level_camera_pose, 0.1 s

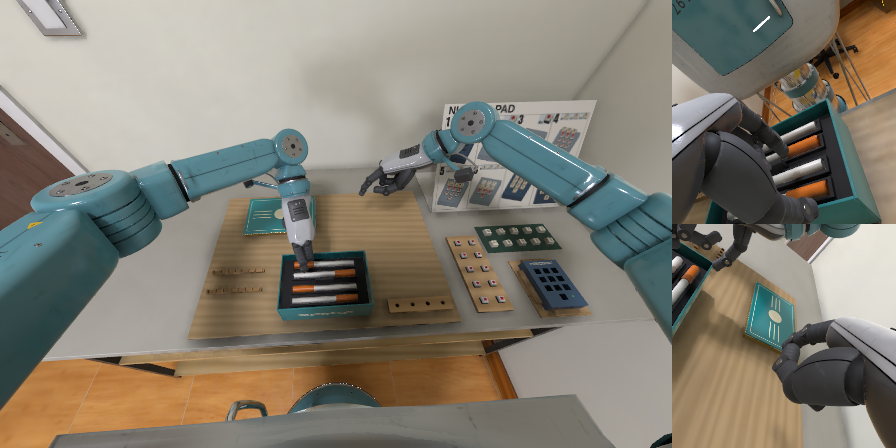R 127 399 407, -7 100 -1, -96 -6 29, 0, tips 33 78 94, 29 110 121, 5 40 64. L -79 445 265, -4 99 -13, -37 10 92, 31, tips 15 -15 124, 15 -80 125, 7 -43 74. Base. Camera 1351, 0 78 62, 100 0 0
R532600352493600499404494529000t500500500i500500500m500500500 L480611316496599487463510592031t500500500i500500500m500500500 B500500500

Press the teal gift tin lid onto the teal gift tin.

R521603358497600497407498537000 L477611319497599487448509585032
